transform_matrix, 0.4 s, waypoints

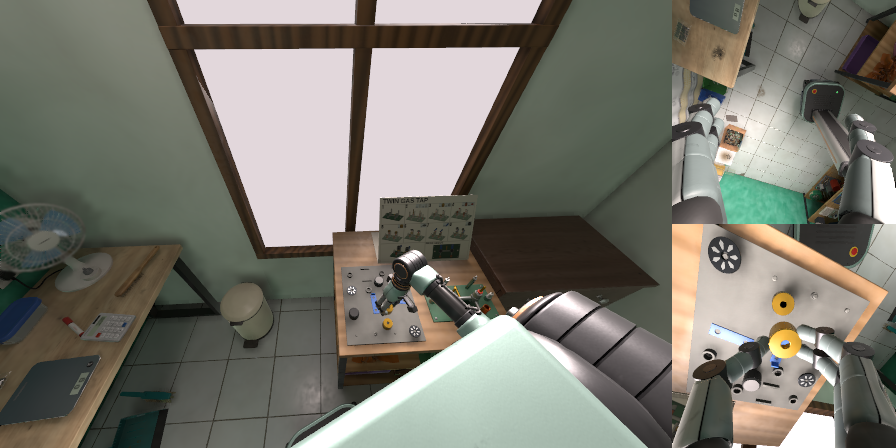R 346 -342 109, -1 10 -100, -4 99 10, 25, tips 0 -22 145, 12 21 147, -12 20 146. L 389 454 521, 1 -1 -100, 0 -100 1, 126, tips 0 75 145, 12 -74 147, -12 -74 147. Base. Head -26 46. Camera 125 -33 862, 63 -30 -72, -43 -90 0
right matrix: -0.999 -0.041 -0.007 0.346 -0.042 0.994 0.097 -0.342 0.003 0.097 -0.995 0.109; gripper: 0.025; thumb: 0.000 -0.022 0.145; index: 0.012 0.021 0.147; middle: -0.012 0.020 0.146
left matrix: 1.000 0.000 0.013 0.389 0.000 -1.000 -0.010 0.454 0.013 0.010 -1.000 0.521; gripper: 0.126; thumb: 0.000 0.075 0.145; index: 0.012 -0.074 0.147; middle: -0.012 -0.074 0.147
base: 0.000 0.000 0.000
head: -0.449 0.801

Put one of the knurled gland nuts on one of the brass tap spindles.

right matrix: -0.968 -0.245 -0.047 0.324 -0.248 0.964 0.099 -0.501 0.022 0.107 -0.994 0.145; gripper: 0.010; thumb: 0.000 -0.008 0.141; index: 0.012 0.012 0.144; middle: -0.012 0.011 0.144
left matrix: 1.000 0.000 0.014 0.389 0.000 -1.000 -0.008 0.452 0.014 0.008 -1.000 0.521
